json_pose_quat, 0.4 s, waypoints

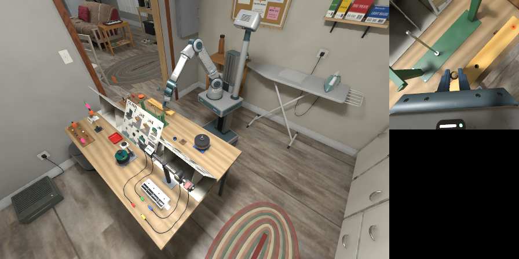R 578 -101 933, 34 -22 -91, -53 -85 0, 17. Base. Camera 1063 966 1811, -42 -55 -72, -79 62 -1
{"arm": {"position": [0.578, -0.101, 0.933], "rotation": [0.058, 0.941, -0.268, 0.199], "gripper": 0.017}, "base": [0.000, 0.000, 0.000]}

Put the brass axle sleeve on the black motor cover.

{"arm": {"position": [0.559, 0.055, 0.947], "rotation": [0.022, 0.972, -0.108, 0.208], "gripper": 0.000}}
